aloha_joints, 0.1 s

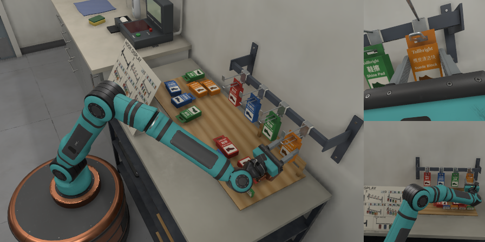R joints 66 26 89 127 66 50, 599 -804 216, 91 -25 33, -26 -96 0, 57. Base. Camera -208 -1056 1031, 51 51 -69, 72 -69 3
[1.150, 0.450, 1.551, 2.216, 1.153, 0.870, 0.52, 0.000, 0.000, 0.000]

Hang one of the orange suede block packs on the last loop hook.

[1.139, 0.461, 1.533, 2.223, 1.140, 0.868, 0.45, 0.000, 0.000, 0.000]
